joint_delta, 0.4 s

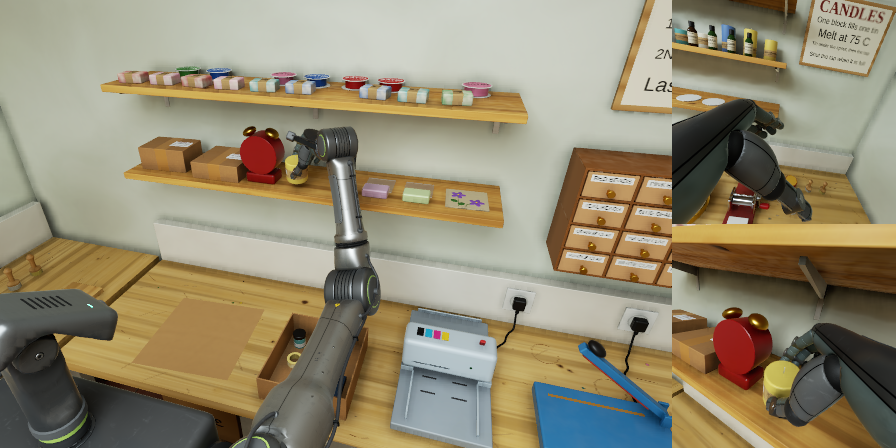R joints 87 22 72 45 -88 28, 815 -53 532, 23 55 -81, 90 20 39, 52, tips 19 22 148, 25 93 149, 4 91 149, -15 85 145, -33 87 130. L joints 33 128 121 69 -108 137, 420 644 567, 63 42 -65, 35 -91 -25, 114, tips 18 13 147, 25 -124 148, 5 -124 149, -15 -125 145, -33 -123 122. Torso joints 675. Camera -191 -450 962, 84 24 -50, 27 -96 0

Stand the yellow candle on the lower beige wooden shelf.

R544491369492488492485t504541487i499473494m501486497r500500500l500500500 L501500500501500500500
